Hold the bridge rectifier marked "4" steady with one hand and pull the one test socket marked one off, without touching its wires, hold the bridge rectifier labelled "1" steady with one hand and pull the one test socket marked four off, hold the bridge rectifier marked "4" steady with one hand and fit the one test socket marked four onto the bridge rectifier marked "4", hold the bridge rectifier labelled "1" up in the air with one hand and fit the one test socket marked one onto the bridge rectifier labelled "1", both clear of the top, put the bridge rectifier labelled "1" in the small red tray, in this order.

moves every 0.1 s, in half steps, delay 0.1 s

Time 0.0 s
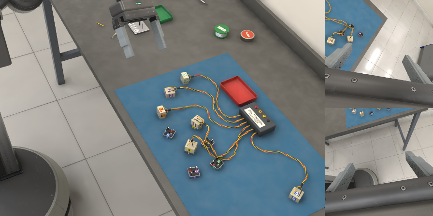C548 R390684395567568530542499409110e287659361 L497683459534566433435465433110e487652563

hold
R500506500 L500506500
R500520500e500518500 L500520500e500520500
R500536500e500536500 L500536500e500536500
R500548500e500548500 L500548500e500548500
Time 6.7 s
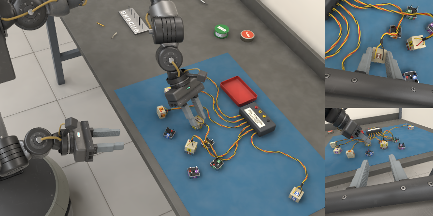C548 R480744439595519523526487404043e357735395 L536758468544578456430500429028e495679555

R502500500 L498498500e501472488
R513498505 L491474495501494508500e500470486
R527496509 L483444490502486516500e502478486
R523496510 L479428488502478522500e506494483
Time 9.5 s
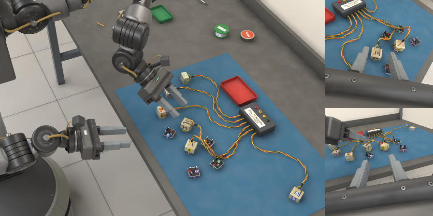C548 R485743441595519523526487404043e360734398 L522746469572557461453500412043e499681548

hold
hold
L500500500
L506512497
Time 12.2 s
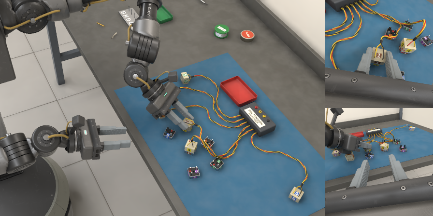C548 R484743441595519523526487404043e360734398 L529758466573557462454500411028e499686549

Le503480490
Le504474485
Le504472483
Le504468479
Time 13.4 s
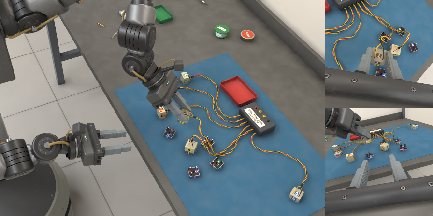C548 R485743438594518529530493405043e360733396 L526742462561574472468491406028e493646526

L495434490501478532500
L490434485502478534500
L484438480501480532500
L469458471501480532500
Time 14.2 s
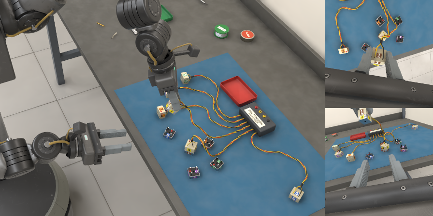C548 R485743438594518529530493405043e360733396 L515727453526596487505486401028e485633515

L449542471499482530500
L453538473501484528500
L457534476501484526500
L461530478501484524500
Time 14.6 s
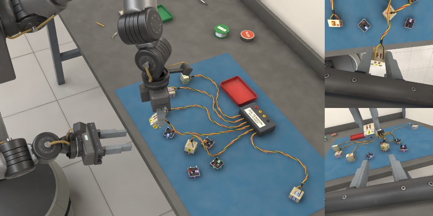C548 R485743438594519529530493405043e360733396 L505735447507599490520489403028e489638508

L461530478499486524500
L470522483500490518500
hold
L494500499
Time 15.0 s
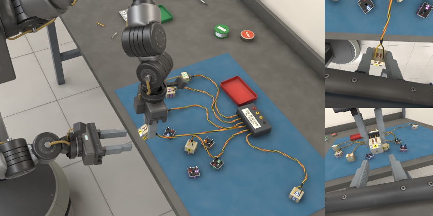C548 R485743438594519529530493405043e360733396 L498741443494599491531493405028e491641504

hold
hold
hold
R523500510500500500495
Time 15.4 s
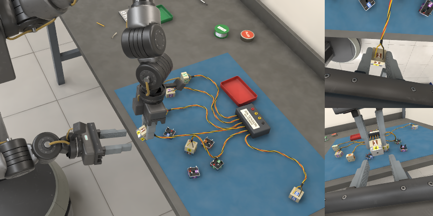C548 R485743438594519529530493405043e360733396 L498741443494599490531493405028e491641505

R544500517
R544500519
R529502511 L500500500498500502500
R515502504
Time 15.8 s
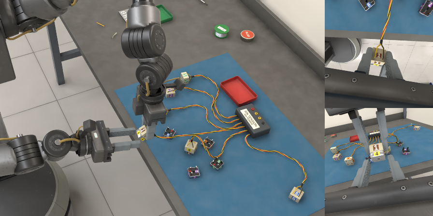C548 R493743441594519529531493405038e367730403 L498741443494599490531493405028e491642505

R504500500500500498500
hold
R498498500500500500462
hold
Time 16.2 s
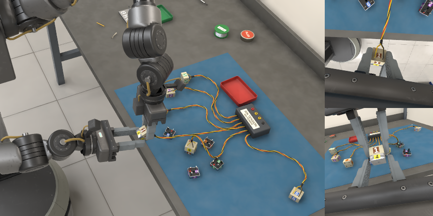C548 R494743441594518529531492405038e368730404 L498741442493599490531492405028e492642505

hold
hold
hold
hold
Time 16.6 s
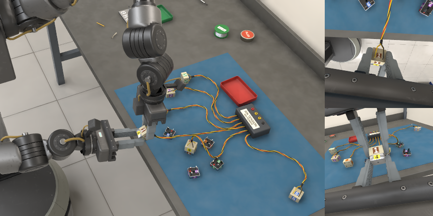C548 R494743441594518529531492405028e368730404 L498741443493599490531492405028e492642505

L510492503502500496500
L521486508501500494500
L527482509501498492500
L529482509503498490500
L531482509503498490500
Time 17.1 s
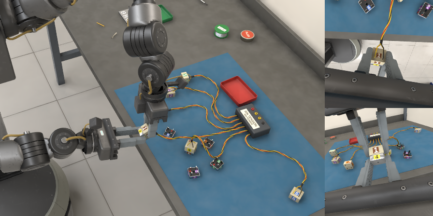C548 R495742442594517529530492405028e369730405 L500739444495599491530493405028e491640505

L529484507501498490500
L513490505
hold
hold
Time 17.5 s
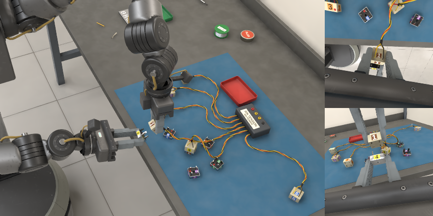C548 R493743441594518529531492405028e367730404 L504736445500600492530492405028e490639506

L500502500
hold
hold
hold
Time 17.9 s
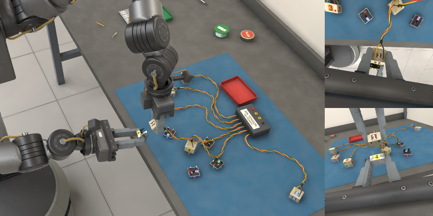C548 R494743441594518529531492405028e368730404 L504737445500600492530492405028e490639506

hold
L498500498
hold
hold
hold
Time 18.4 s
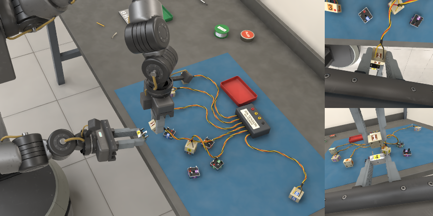C548 R494743441594518529531492405028e368730404 L504737445500600492530492405028e490639506

R476502499506502503500 L513454511499510490500
R449502495513504509500 L527412523496522478500
R435500491515504510500 L533400545493528473500
R437500495513502509500 L535416565495528472500
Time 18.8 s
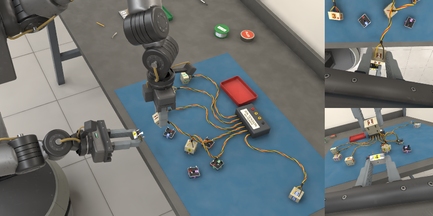C548 R487744440594521528529499404028e361734398 L508726448509599489519487403028e484632515

R464502498509502505500 L541440584495526474500
L548462595495526474500
L545482602493528473500
L538496607495528472500
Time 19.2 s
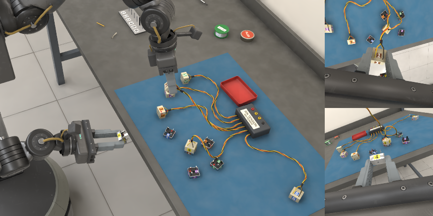C548 R481744440593522528528505404028e358736396 L517714466525595481497481402028e480633540

L529508605495528472500e478558633
L529520603495528472500e468566630
L531532601495528472500e457570623
L533540597495526474500e448568612
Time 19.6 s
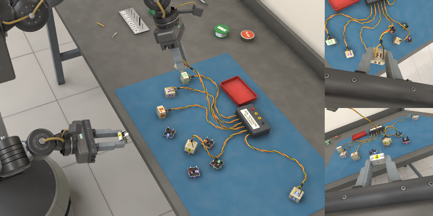C548 R481744440593522528528505404028e358736396 L524716488538588470473480406028e473647568

L534546593495526474500e442566601
L534552589495528472500e437566591
L535558585493528473500
L537564581493526475500
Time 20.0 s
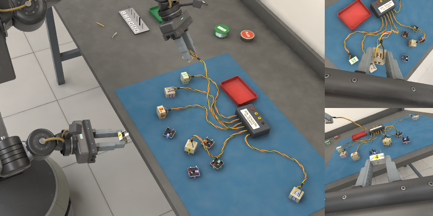C548 R481744440593522528528505404028e358735396 L531727507547578458451484415028e461661587

L538572574495526474500
L537578568495528474500
L535582563493528475500
L532584555493526475500
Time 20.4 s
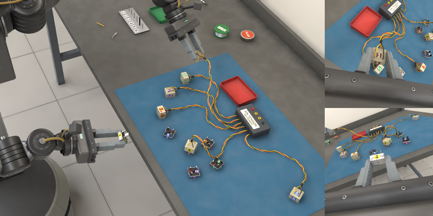C548 R481744440593522528528505404028e358735396 L539742522550567445433491427028e455677595

L527576545495522476500
L520564534498516482500
L512548521499508490500e504542502
L505534510500504496500
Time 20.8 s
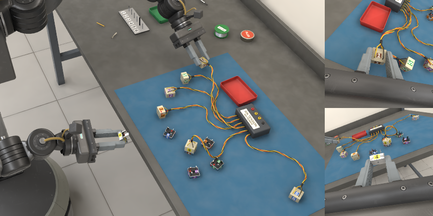C548 R481744440593522528528505404028e358735396 L544757531551557436422499438028e456688596

L502520504
L500510500500500500515
hold
hold
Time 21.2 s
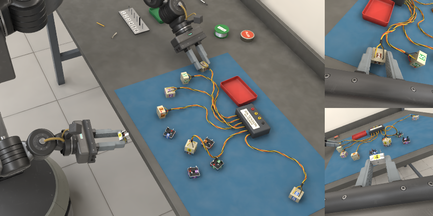C548 R481744440593522528528505404028e358735396 L545761531551556435421500438030e456691596

hold
hold
hold
hold
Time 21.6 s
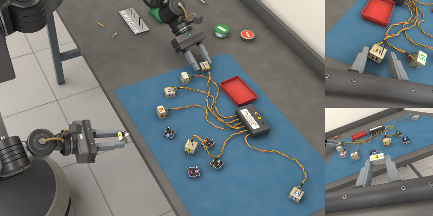C548 R481744440593522528528505404028e358735396 L545761531551556435421500438043e456691596

L481464506501502506500
L460432506499506512500
L443432476496510521500
L439452438495514529500
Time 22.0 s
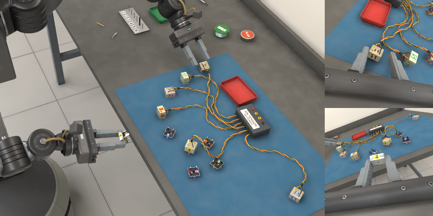C548 R481744440593522528528505404028e358735396 L540753532546559434420495440043e453682597

L442474414494516535500e524472483
L446488405494516535500e536486478
L445490401494516535500e545496473
L443488403496514535500
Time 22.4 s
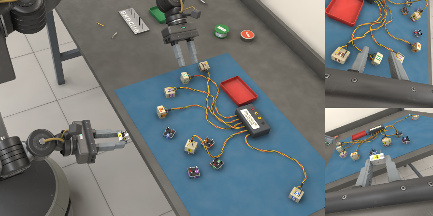C548 R481744440593522528528505404028e358735396 L528748514524564427418473449043e459677593

L443488403496514535500
L446490405495516533500
L448490405493516533500
L446488405494514535500
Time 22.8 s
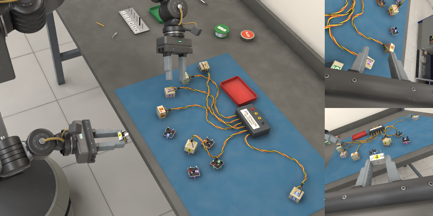C548 R481744440593522528528505404028e358735396 L516745494500565424422452459043e470678585

L446486405494514535500
L444486405495516533500e555532454
L446486407495516533500
L448484407493514533500
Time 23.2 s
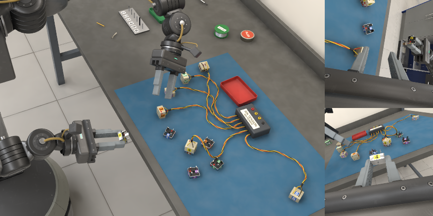C548 R481744440593522528528505404028e358736396 L505743474476559423433432469043e482684575

L448484407493514533500
L446484407493514533500
L446484407495514533500
L450486413495514533500
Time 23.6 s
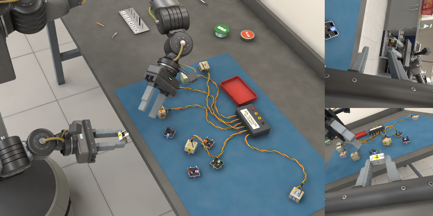C548 R481744440593522528528505404028e358736396 L494739454455547424449417479043e493690561

L470490445496508521500
hold
hold
L498498504
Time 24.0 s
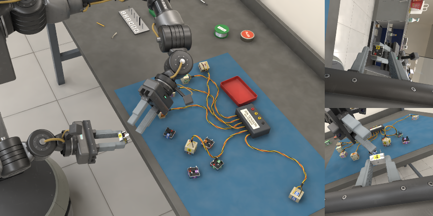C548 R481744440593522528528505404028e358736396 L489738444446539426459411483043e496692555

L496502498500500500495
L480514484
L465524472500502500500
L465522470
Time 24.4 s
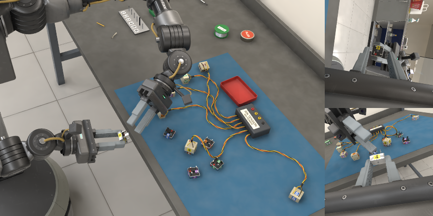C548 R481744440593522528528505404028e358736396 L486740442446539426459411483038e498693553

L475516476
L489508487
L496502496
hold
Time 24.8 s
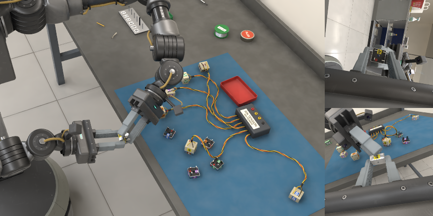C548 R481744440593522528528505404028e358736396 L482743438445539426459411483038e499694550

L500498500500500498462
hold
L500500500500500500500
hold
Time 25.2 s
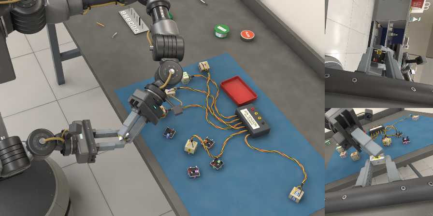C548 R481744440593522528528505404028e358736396 L482742438446540426458411483028e499694550

hold
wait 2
R498498498500500500515
hold
hold
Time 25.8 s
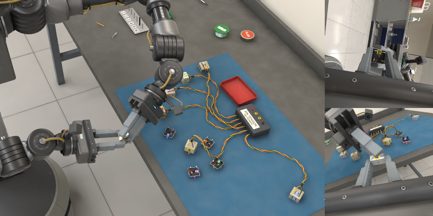C548 R481744440593522528528505404028e358735396 L482742438445539426458411483028e499694550

hold
hold
hold
R496498500 L502500502500500498500
R473480491494500499500 L524504514504498485500
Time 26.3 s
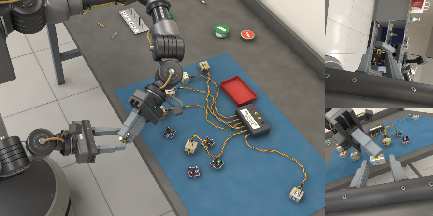C548 R481744440593522528528505404043e358735395 L482743438446540426458411483028e499694550

R452456483487498495500 L547508527509496473500
R468426483479498492500 L558508534512494464500
R501412490475498491500 L560508536514494462500
R534444496473496489500 L564510535514496462500
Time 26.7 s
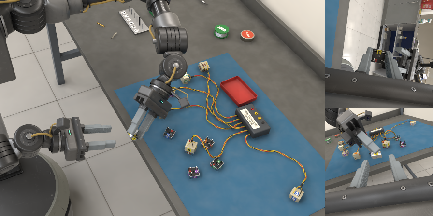C548 R475733437594521526528494404043e355727388 L491744444457554427442422476028e497692554

R552496498471496489500 L566512537512496464500
R550550495471498489500 L566510535512496464500
R534574494475498491500 L562508534512496464500
R516558496483498494500 L560508534514494464500
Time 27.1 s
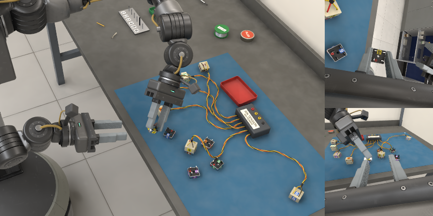C548 R484735436595520525529472409043e361726393 L506747452476569432425442468028e496690557

L562508536514494464500
L564510535512496463500
R498500502 L564514537512496463500e497504510
L562520536512494463500
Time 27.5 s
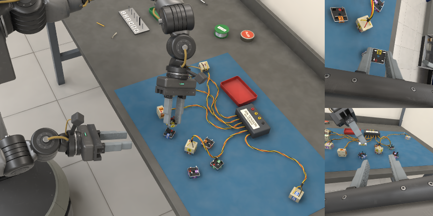C548 R485740436595519524529467410043e361727394 L519749459497579439414467461028e494690559

L558526532512494464500
L547540527513494466500
L536546520511496469500
L522546514508498479500
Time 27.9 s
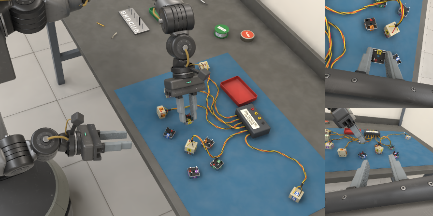C548 R485740436595519524529467410043e361727394 L530755466520582446411493456028e494690560

L509536507503498490500
L502520502
L500510500500500500515
hold
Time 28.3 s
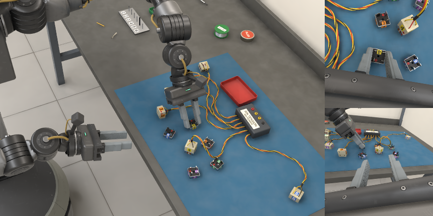C548 R485740436595519524529467410043e361727394 L532762467526582449411500455028e494690559

hold
hold
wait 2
R498502502510500503500 L493466509500494500500
R498502504521500508500 L485436514500488500500
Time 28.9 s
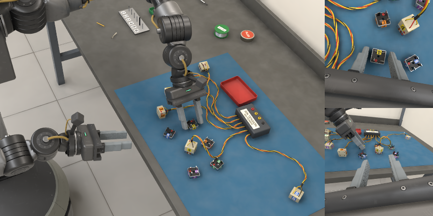C548 R485740436595519524529467410043e361728394 L532762467526582449411500455043e494690560

R497502506525500509500 L481436506502478502500
R495500507525500509500 L479456488504470504500
R496504502525500511500 L479476470505466506500
R498506502525500511500 L478488462505464506500
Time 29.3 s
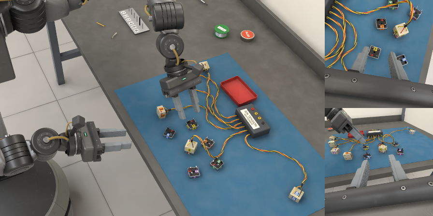C548 R485741437594521528531486406043e361730395 L528750467533583455420499440043e496690557

R498504504525502509500 L478494460504464504500
R499502506523502510500 L478498460504466502500
R496502504519500508500e504502504 L480502466502474504500e528502421
R498502502515500506500e499510506 L485502473502480502500e518482440
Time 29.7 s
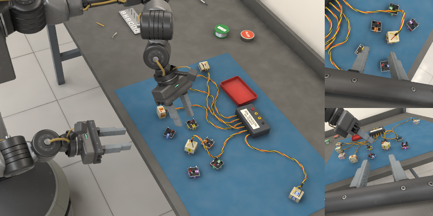C548 R484741438592523531531505405043e361731396 L524749459541585466437499422043e502692540

R498502500511500505500 L490498479502484502500e511470449
R498500504510500503500 L490500483502484502500e509466453
R498500502513500505500 L488500477502480502500e508454441
R496502504519500508500 L482502468504474502500e507438415
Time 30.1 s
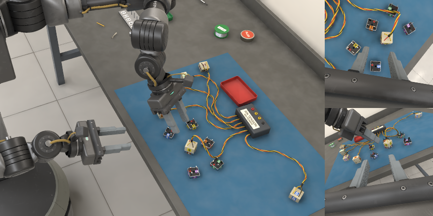C548 R484742439592523533530515406043e361733397 L522749455543586472448499415043e505685530

R496502502519500508500 L485500471504474502500e504444421
hold
L498500500
hold
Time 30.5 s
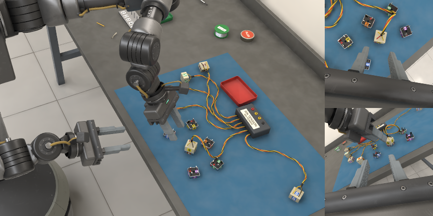C548 R484742439591523535530525408043e361734398 L519749450546587480460500409043e505678519

hold
hold
hold
R498500496 L498498498
